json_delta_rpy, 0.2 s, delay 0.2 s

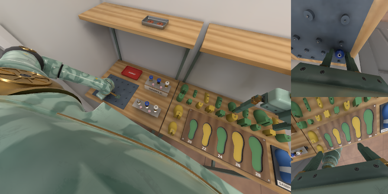R 405 -242 292, 0 0 -100, 0 -100 0, 110. L 254 495 17, 1 48 -88, -100 3 0, 38. Base. Head 32 59. Camera 94 36 631, 43 27 -86, 54 -84 0

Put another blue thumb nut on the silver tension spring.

{"left": {"position": {"x": -0.3, "y": -0.5, "z": -0.4}, "grip": 0.15}}
